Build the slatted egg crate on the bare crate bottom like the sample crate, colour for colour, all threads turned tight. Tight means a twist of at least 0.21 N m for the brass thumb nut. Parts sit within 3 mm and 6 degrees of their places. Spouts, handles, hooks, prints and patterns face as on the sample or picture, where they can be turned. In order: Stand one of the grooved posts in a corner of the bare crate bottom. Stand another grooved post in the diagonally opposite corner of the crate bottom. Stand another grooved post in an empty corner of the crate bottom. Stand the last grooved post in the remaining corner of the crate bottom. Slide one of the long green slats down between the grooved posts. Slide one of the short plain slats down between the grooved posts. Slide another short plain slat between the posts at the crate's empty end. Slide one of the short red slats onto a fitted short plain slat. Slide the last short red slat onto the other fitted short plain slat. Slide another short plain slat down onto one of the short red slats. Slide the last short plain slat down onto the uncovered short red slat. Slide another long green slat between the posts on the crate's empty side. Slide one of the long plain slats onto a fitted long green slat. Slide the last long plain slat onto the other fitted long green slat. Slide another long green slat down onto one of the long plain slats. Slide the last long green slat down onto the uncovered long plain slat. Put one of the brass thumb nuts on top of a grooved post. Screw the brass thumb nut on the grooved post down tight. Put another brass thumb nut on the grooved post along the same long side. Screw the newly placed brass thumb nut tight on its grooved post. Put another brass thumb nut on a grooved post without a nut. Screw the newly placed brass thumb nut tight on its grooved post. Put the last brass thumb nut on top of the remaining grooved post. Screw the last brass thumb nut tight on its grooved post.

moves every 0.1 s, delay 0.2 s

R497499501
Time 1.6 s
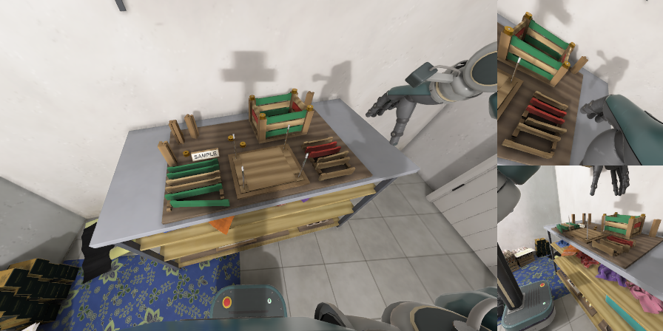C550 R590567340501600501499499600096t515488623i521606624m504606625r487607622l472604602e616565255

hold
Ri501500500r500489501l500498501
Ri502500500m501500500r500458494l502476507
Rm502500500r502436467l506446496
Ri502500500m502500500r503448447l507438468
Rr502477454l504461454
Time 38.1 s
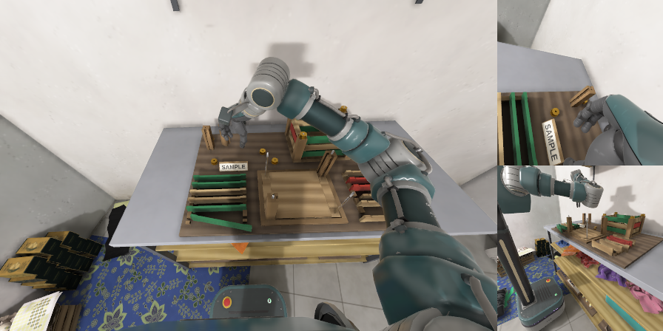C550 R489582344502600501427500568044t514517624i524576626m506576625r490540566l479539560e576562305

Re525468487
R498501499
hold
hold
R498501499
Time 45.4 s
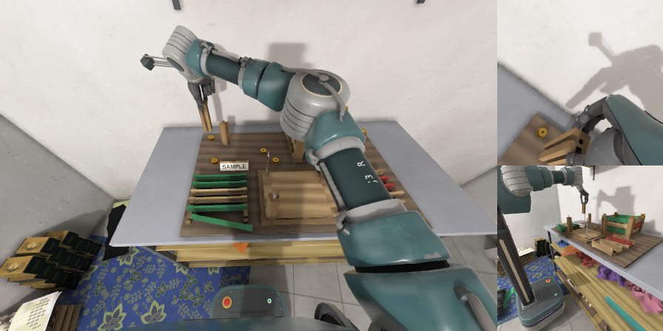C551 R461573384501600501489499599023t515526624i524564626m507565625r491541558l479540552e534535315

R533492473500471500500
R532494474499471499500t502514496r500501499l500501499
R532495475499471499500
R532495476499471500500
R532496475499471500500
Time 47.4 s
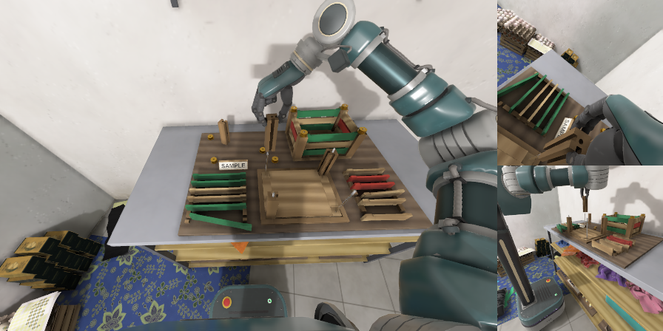C550 R515565344501600500400501495023t515526624i524564626m507565625r490542556l478541551e589545298

R497504498500502501500
R497503498500502500500
R498503499
R498504500
R499506499
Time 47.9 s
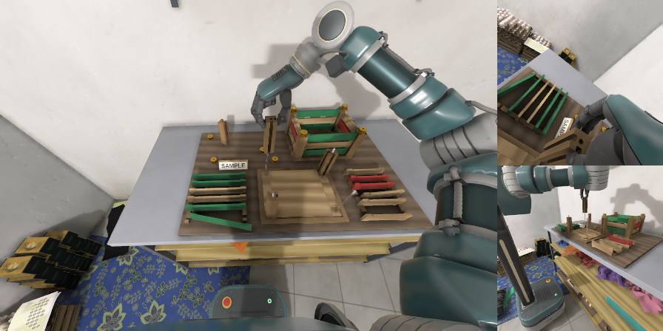C550 R515566344500600500400500498023t515526624i524564626m507565625r490542556l478541551e590546297

R499507499
hold
hold
hold
hold
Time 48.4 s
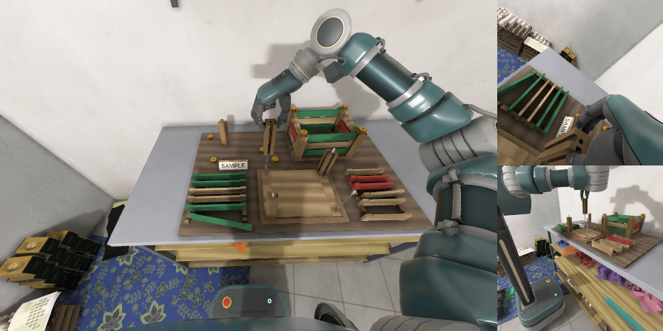C550 R515568344500600500400500498023t515526624i524564626m507565625r490542556l478541551e590547297

hold
R498500499
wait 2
R498501499
hold
R498502499
R498508499
R498516499
R499523499
R499528500500500501500
R499532500
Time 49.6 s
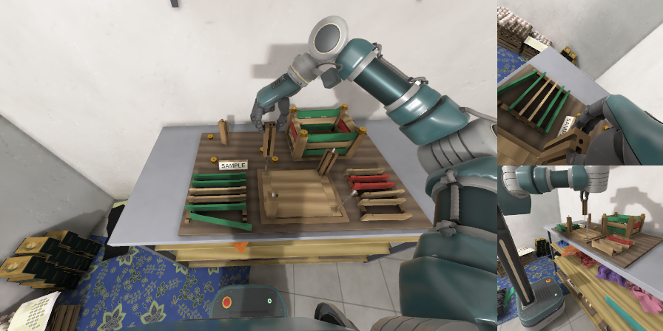C550 R514573344500600500400500498023t515526624i524564626m507565625r490542556l478541551e591550296

R498534499e514516486
R498534499501500500500e515513485
R498533499501500501500
R498530499501500501500
R498526500501500501500
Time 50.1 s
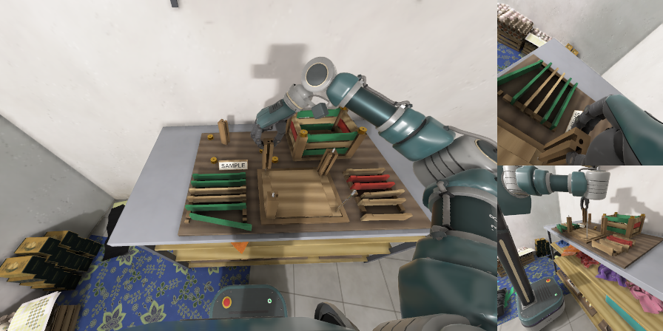C550 R514590344499600500400499498023t515526624i524564626m507565625r490542556l478541551e594557293

R498519500
R498513499
R498507499
hold
hold
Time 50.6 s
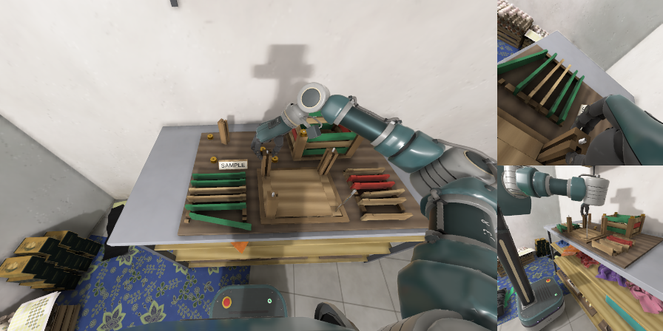C550 R514600344498600501400498498023t515526624i524564626m507565625r490542556l478541551e594562292

Rt501507499i499496499m500497499
Rt500501500i500500501m500500501
Rt500499500i500501500m500501500
Rt500499500i500502500m500502500
R499502499t500498499i500502499m500503499
Rt500498500i500503500m500503500
Rt500492500i500510500m500509500r500499504l500500502
Rt500493500l500499503
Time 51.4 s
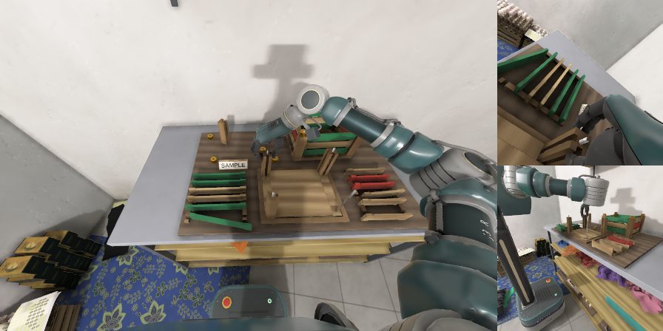C550 R514601344498600501400498498029t515523624i524566626m507567625r490542556l478541551e594562292

Rt500496500r500497505l501498506
Rr500499505
Rr500500504l500500503
Rr500501503l500500502
Rr500500502l500500502
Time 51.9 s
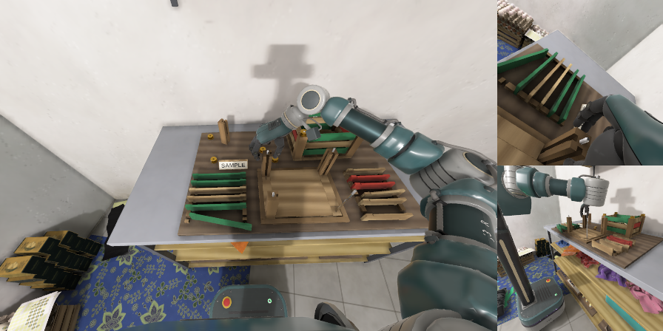C550 R514601344498600501400498498044t515517624i524576626m507576625r490539563l479539557e594562292

Rr500500502
R498497500
R498490500
R497481501500504500500
R494472503500511500500
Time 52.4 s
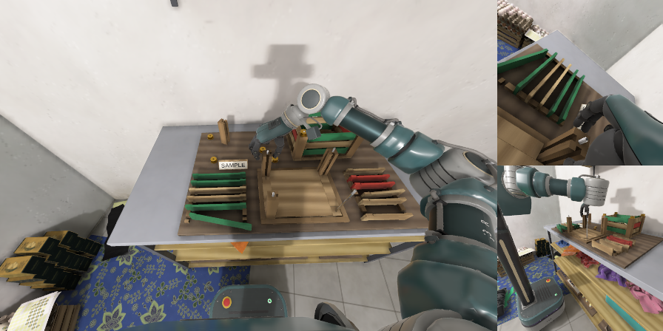C550 R514599344498600501400498498044t515517624i524576626m507576625r490540566l478540559e594561292

R488469511500520499500l500499501
R479471522499529499500e500481502
R471477530499535499500
R469483533500537499500
R469490533500538500500
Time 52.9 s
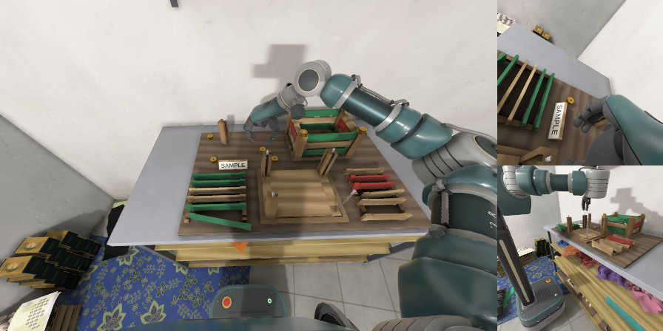C550 R507584354499600501408499539044t515517624i524576626m507576625r490540566l478539560e589552298

R469494533500538500500
R469498533500538500500
R469501533500538500500
R470504533500538499500
R470507534500538499500
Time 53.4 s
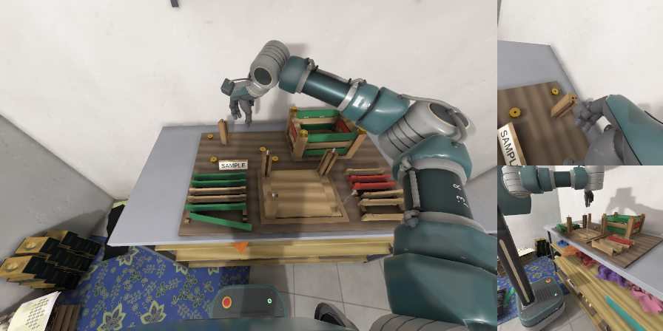C550 R491581372500600501455499589044t515517624i524576626m507576625r490540566l478539560e570545309

R469511534500538500500e450495513
R469516534500538500500
R472520532500536499500
R477526526500531499500
R484527518500525500500
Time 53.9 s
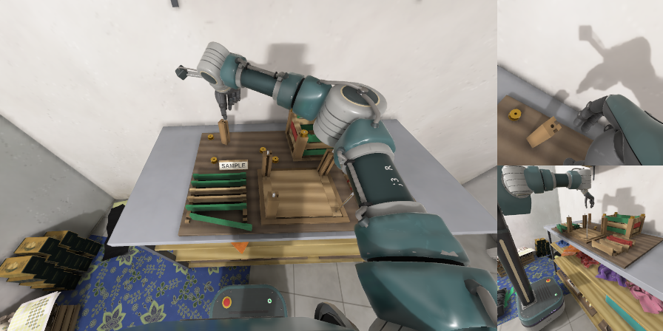C551 R476586390501600500522500598044t515517624i524576626m507576625r490540566l478539560e534543316

R491525509500518500500
R496518504501511499500
hold
hold
hold
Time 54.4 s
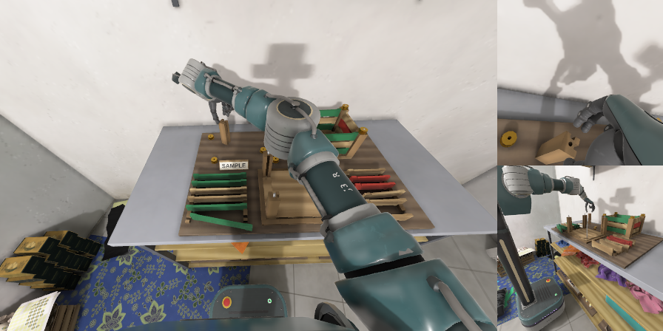C551 R472596394502600501549499587044t515517624i524576626m507576625r490540566l478539560e516548313

R499506501500499500500
R499512502500498500500
R499515502
R498515501
R498513500
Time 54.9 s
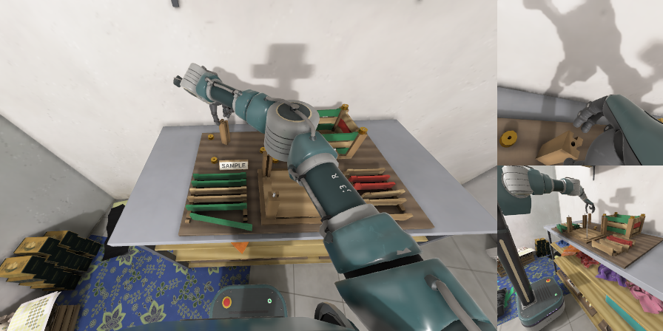C551 R472600395501600501547499588044t515517624i524576626m507576625r490540566l478539560e516550314

R498511500
hold
hold
hold
R498500500500499500500t500505500i500494499m499495500
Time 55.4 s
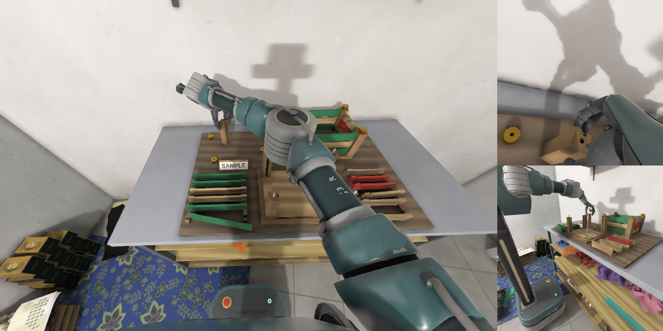C551 R472604395501600501547499588044t515517624i524576626m507576625r490540566l478539560e516553314

hold
Rt500505500i500494500
Rt500504500i500496500m500495500
Rt500504500i500496500
Rt500504500i500495500m500495500
Rt500504500i500495500m500495500
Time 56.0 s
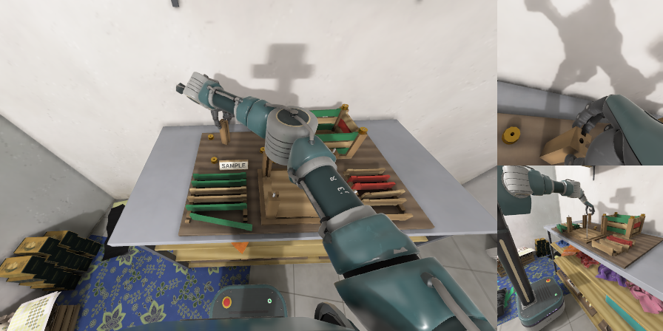C551 R472604395501600501546499589031t515523624i524569625m506569625r490540566l478539560e517553314

Rt500499500i500501500m500498500
Rt501506499i499499499m500499499l501501499
Rt501512497i499496499m500497498r500500497l501501497
R498500500t501516496i499493498m500495498
R498498500m500494498r500500497
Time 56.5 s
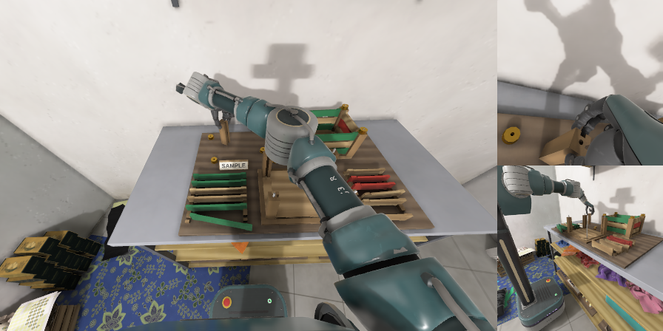C551 R472604395501600501546499589027t515524625i524567625m506567625r490540566l479539559e517553314

R499493501i499492498m500493498r500500497l500500498
R499487500r500500497l500500498
R500477499500497500500l501500498
R502468497500493500500r500500497l501501498e533479506
R511461490500488500500e553476507
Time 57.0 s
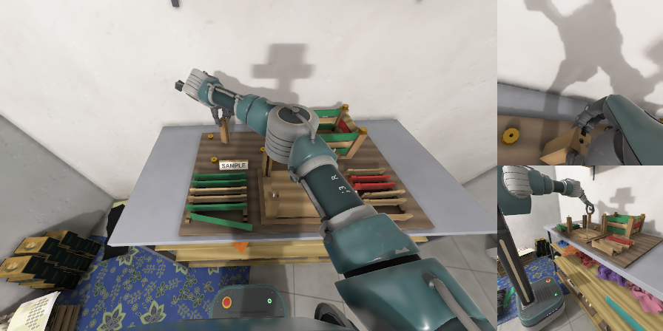C551 R472599394501600501546499589025t515526624i524566625m506566625r490540561l479540555e518550314

R518461482499484500500r500501497l500500498
R526464476499481500500l500500498
R530469472500480500500
R532475469500479500500
R533479468499478500500r499501499l500501499
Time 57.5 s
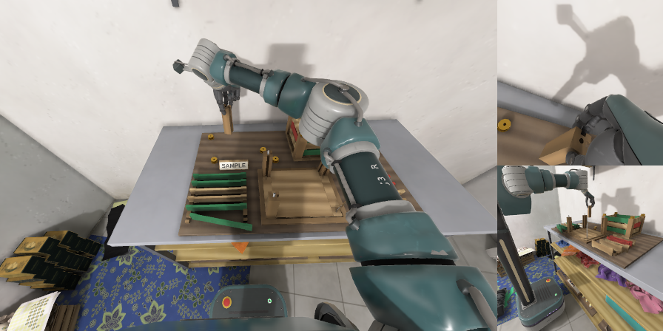C551 R482580387501600501521499598025t515526624i524566625m506566625r491541558l479540552e545539315

R534481467499477500500e575498477
R535483466499477500500
R536485466499477500500r500502499l500501499
R536487467499477500500
R535489467499476500500
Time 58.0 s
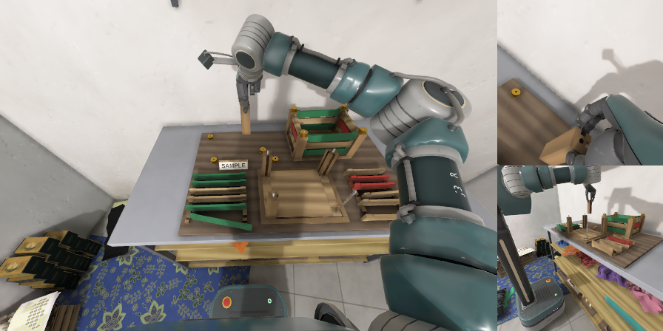C551 R500569370501600501480500598025t515526624i524566625m506566625r490542557l478541551e575538306

R535490466500476500500
R535491466500477500500
R535492466499477500500
R535493466499476500500e543511453
R536494466499476500500e539510452
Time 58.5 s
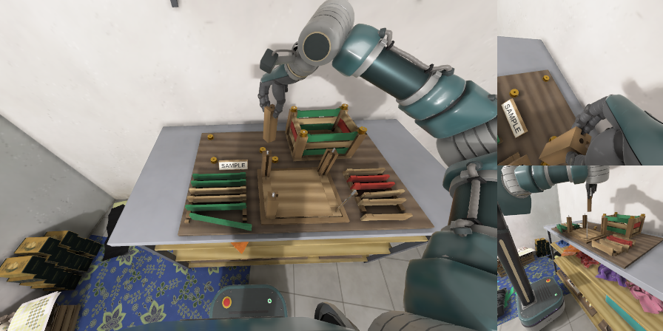C550 R520563352501600501441500581025t515526624i524566625m506566625r490543556l478542551e597542290

R537494466499477500500e535509451
R537495466499477500500
R537496465499477500500
R537496465499477500500
R537497465499478500500
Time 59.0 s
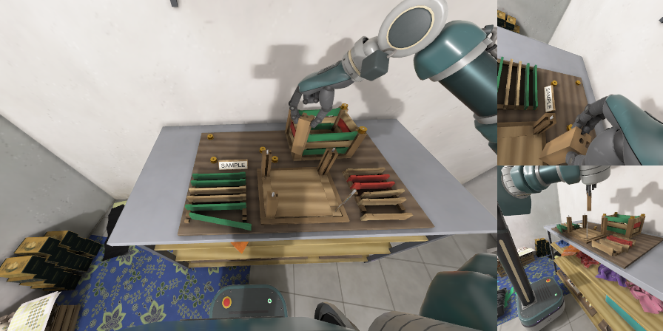C550 R541560334501600500413501549025t515526624i524566625m506566625r490543556l478542551e611544271

R537498465499479500500
R537499465499479500500
R537500465499480500500
R533504469499483500500
R527507474499487500500
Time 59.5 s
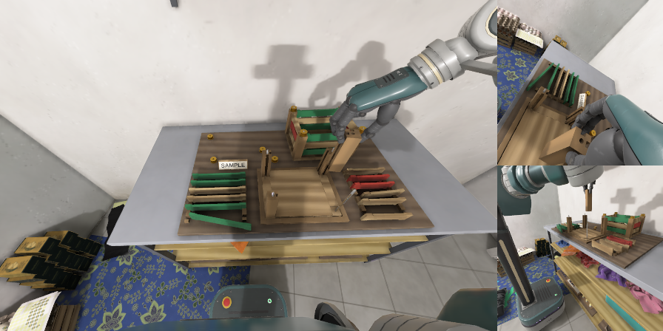C550 R561558315501600500401501511025t515526624i524566625m506566625r490543556l478542551e618547253

R516512485499492500500
R505515495
R499511500
R498504500500500499500
hold
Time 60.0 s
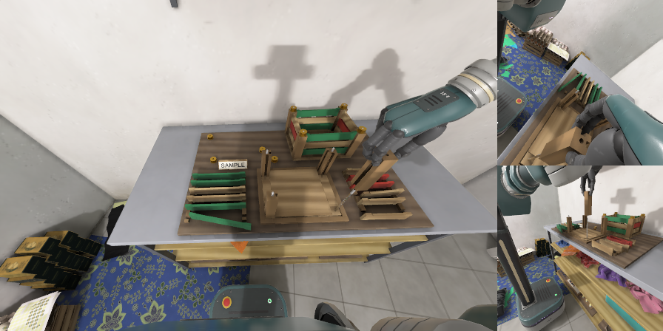C550 R571564307500600499400500495025t515526624i524566625m506566625r490543556l478542551e620548245

R498500499
hold
R497502498500501501500
R496503497499503501500
R496503497
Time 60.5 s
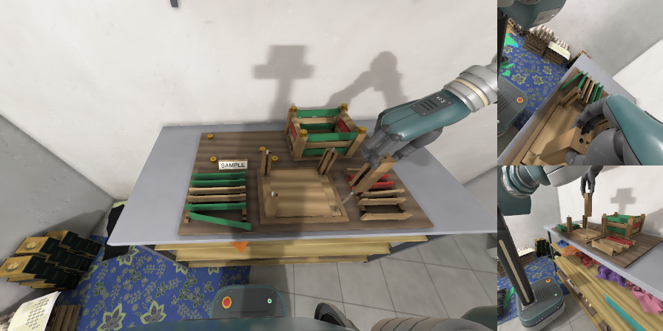C550 R572564306501600499400501495025t515526624i524566625m506566625r490543556l478542551e620548244

R497504499
R498506500
R498506500
R498504500
hold
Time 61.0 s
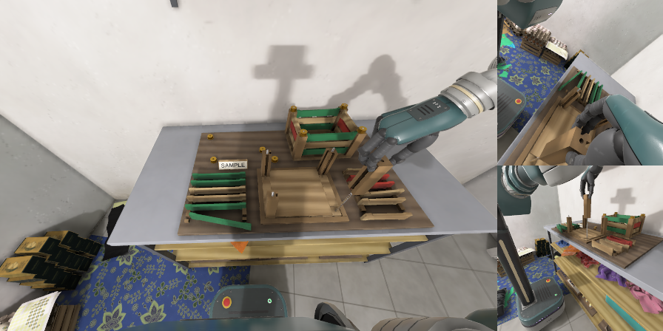C550 R571567306500600499400500498025t515526624i524566625m506566625r490543556l478542551e620548242

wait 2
R498500499
R498501499
R498507499
R498515499
R498523499500499500500
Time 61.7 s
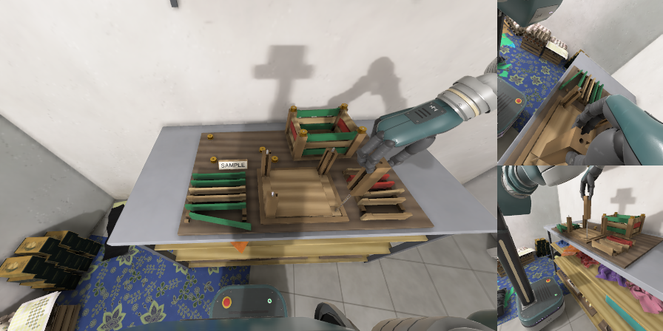C550 R571568306500600499400500498025t515526624i524566625m506566625r490543556l478542551e620548241

R498529500
R498533500
R498533499
R499533499500500499500m499492497
R499533499499500498500
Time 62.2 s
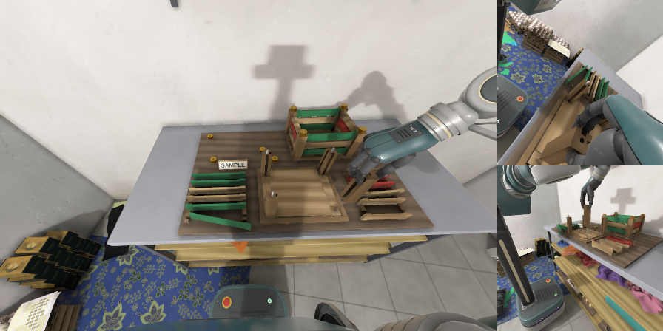C550 R571582305500600498400500497025t515526624i524566625m506566625r490543556l478542551e620548237

R498530499
R499525499
R499518499
R499513499
R499507499
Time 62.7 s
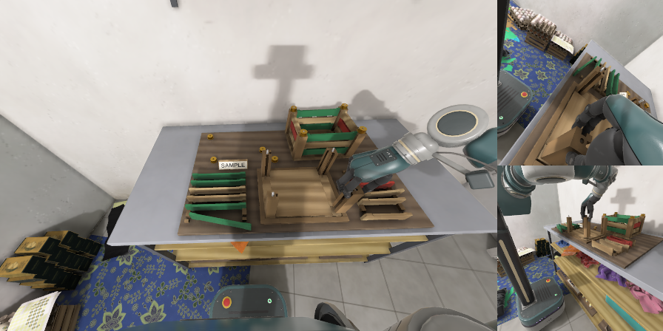C550 R571598305501600497400501496025t515526624i524566625m506566625r490543556l478542551e621548236

hold
hold
Rt501510498i500495499m500495498
Rt500503500i500498500m500498500
Rt500499500i500501500m500501500
Rt500499500i500501500m500501500
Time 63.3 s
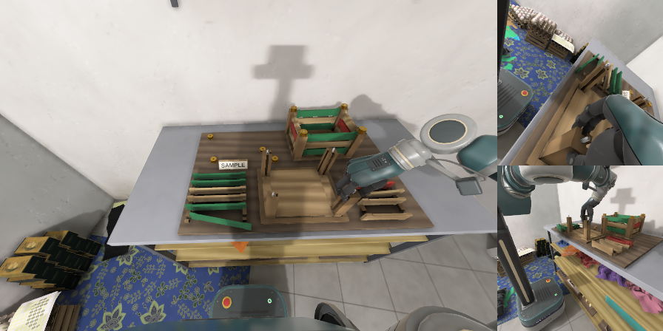C550 R571600305501600498400501496026t515526624i524566625m506567625r490543556l478542551e621548236

Rt500498500i500502500m500501500
Rt500498500i500502500m500502500
Rt500494500i500506500m500506500r500499501l500499501
Rt501494500i500507500m500508500r500499502
Rm500506500r500498506l501498505
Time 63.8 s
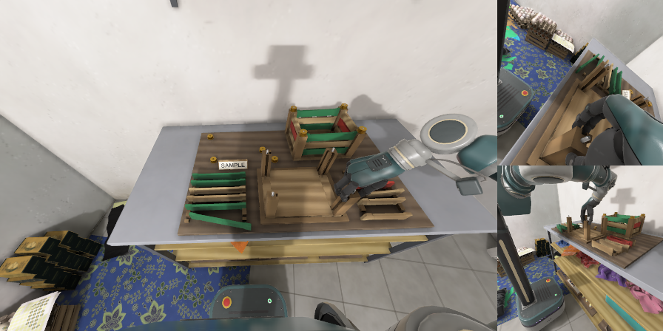C550 R571600305501600497400501496031t514523624i524569626m506570626r490543556l478542551e621548235

Rr500499504l500499503
Rr500497504l501498506
Rr500499505
R498501499l501499504
hold
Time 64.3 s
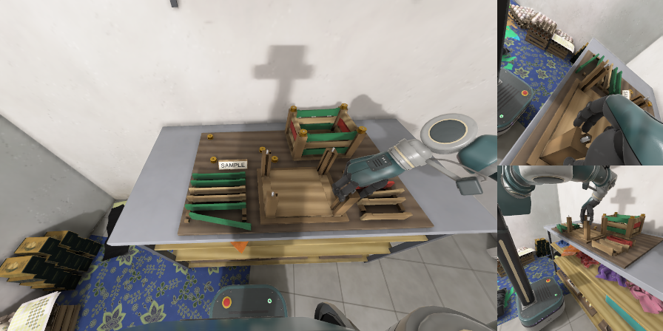C550 R571600305501600498400501497043t515518624i524576626m506577625r490540562l478539556e621548236

R498499499
R498493500r500500501
R497485500
R495476501500502500500
R491470503499504500500
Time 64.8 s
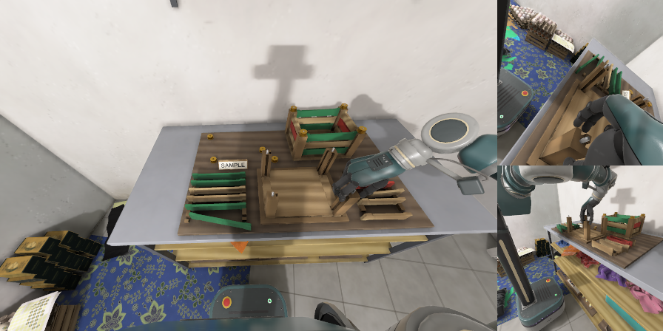C550 R571598305501600498400501497044t515518624i524576626m506577625r490540566l479539559e621548236

R478473513500508500500
R464481522500513500500
R456488527500516500500e497502522
R454493528500517500500e497501523
R453496528501518501500e496501523
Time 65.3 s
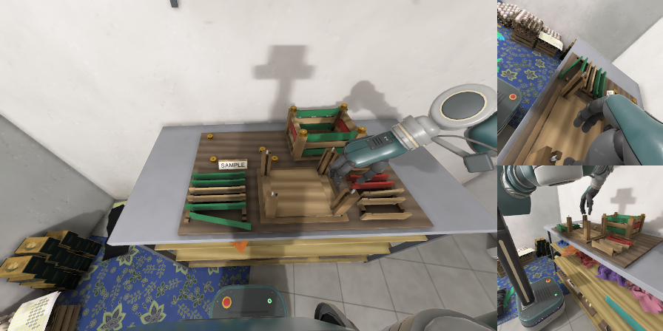C550 R561585312501600497401501512044t515518624i524576626m506577625r490540566l479539559e619550247

R453499527501519501500e495501522
R454500527501520501500
R455502527501520500500
R455504526501520500500
R455505526501520500500
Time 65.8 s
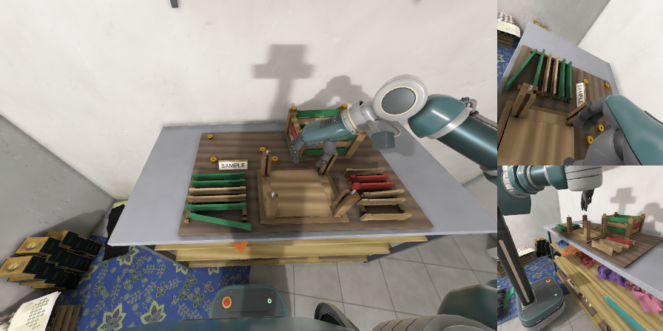C550 R537584327499600499411500545044t515518624i524576626m506577625r490540566l479539559e613551268

R455506526501521501500
R456508526501521501500
R457510526501520500500
R457511526501520500500e476501526
R456513526501521500500
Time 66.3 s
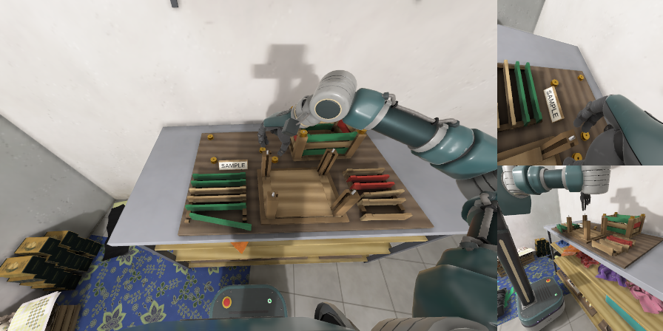C550 R513586341498600501434498575044t515518624i524576626m506577625r490540566l479539559e597552290

R457516526501521499500
R457519526501520499500
R458522525501519500500
R461527524501518500500
R465532522501518499500
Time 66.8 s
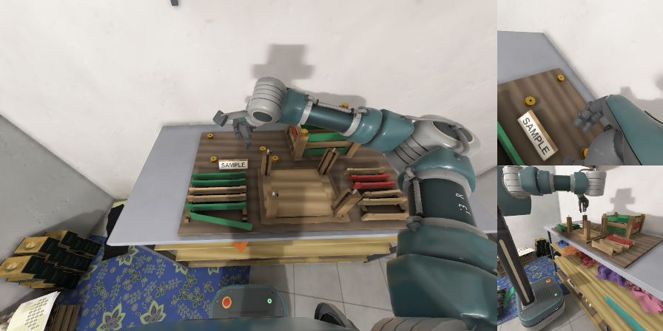C550 R490592356499600503465497594044t515518624i524576626m506577625r490540566l479539559e572553308

R472535517501516499500
R480535512501513500500
R490530507501510500500
R496523503501506499500e505508497
R498514500501503499500e511505496
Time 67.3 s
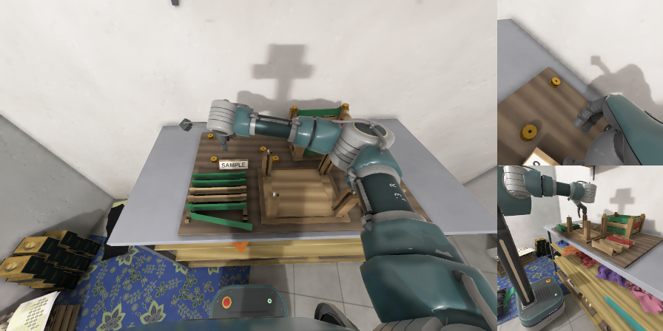C551 R476608365500600504493496600044t515518624i524576626m506577625r490540566l479539559e554562313

Re515502496
hold
hold
hold
B499501500
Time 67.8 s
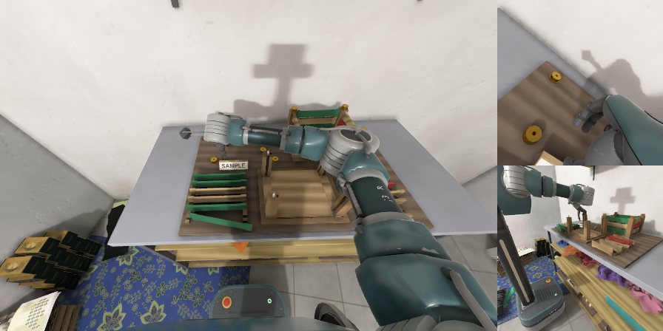C551 R475614365501600505497495600044t515518624i524576626m506577625r490540566l479539559e552564314

B491502500
B476505500
B461508501
B452510500
B453509500
B463507500
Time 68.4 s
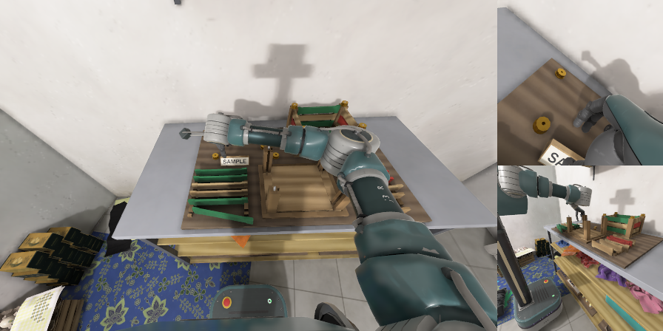C551 R475614364500600505497495600044t515518624i524576626m506577625r490540566l479539559e551564310

B480504500
hold
hold
hold
hold
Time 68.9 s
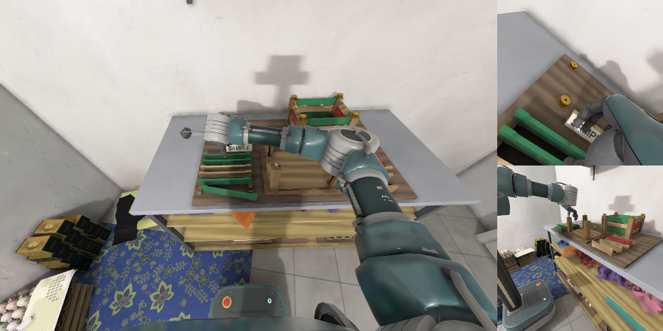C550 R475614366501600506497494600044t515518624i524576626m506577625r490540566l479539559e552564315

hold
hold
hold
hold
hold
